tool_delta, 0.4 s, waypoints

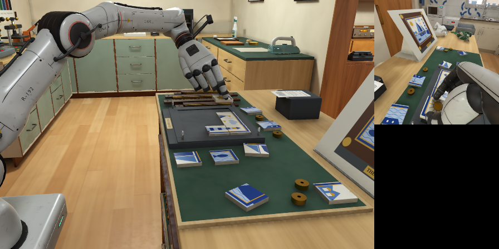R 117 252 965, 50 86 7, 14 0 -99, 19, tips 21 38 177, 21 93 178, 9 64 89, -14 61 79, -31 59 72. Base. Camera 346, 0 36 93, 100 -1 0

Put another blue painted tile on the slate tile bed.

R498495503500499500484t502522494i504479494m500500500r500500499l501499500 B500499500
